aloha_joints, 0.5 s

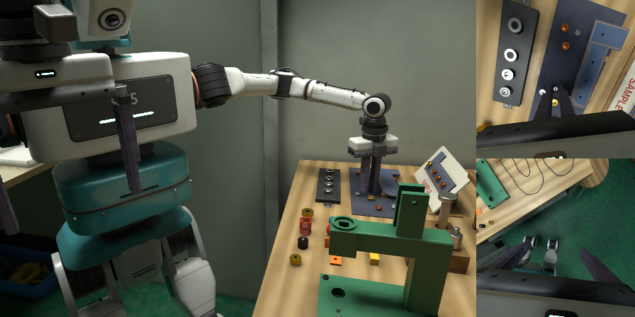R joints 124 38 -91 112 -57 98 -104, 349 -132 306, 0 0 -100, 0 -100 0, 128. L joints 113 109 -121 90 83 -82 -43, 259 641 20, 0 0 -100, 46 89 0, 16. Torso joints 321. Base. Camera 745 -165 485, -77 53 -37, 58 81 -5
[1.979, 1.894, -2.104, 1.572, 1.444, -1.425, -0.755, 0.12, 2.171, 0.662, -1.585, 1.953, -0.996, 1.714, -1.811, 1.00, 0.321, 0.000, 0.000, 0.000]

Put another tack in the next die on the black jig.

[1.977, 1.893, -2.107, 1.573, 1.443, -1.422, -0.751, 0.03, 2.171, 0.662, -1.585, 1.952, -0.996, 1.714, -1.811, 1.00, 0.321, 0.000, 0.000, 0.000]
